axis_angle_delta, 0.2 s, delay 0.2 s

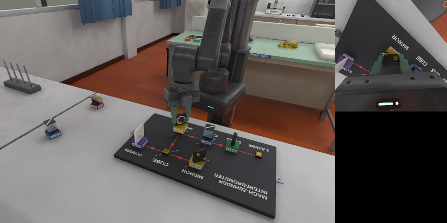R 485 81 74, 0 0 -100, -84 54 0, 38. Camera 1005 408 486, -68 -50 -53, -61 79 3

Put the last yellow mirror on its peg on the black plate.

position: 0.0 0.0 -1.0; gripper: 3.2
